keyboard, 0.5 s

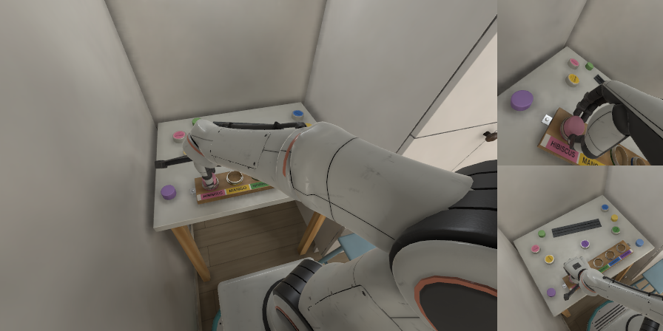R -133 555 450, 0 100 -1, -21 1 98, 39, tips 22 36 177, 34 97 178, 9 95 178, -14 60 83, -31 58 75. Camera 622, 0 74 67, 100 0 0

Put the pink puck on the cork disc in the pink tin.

> d1 f10 z5 thumb -1 -8 1 index 1 6 1 middle 0 6 0
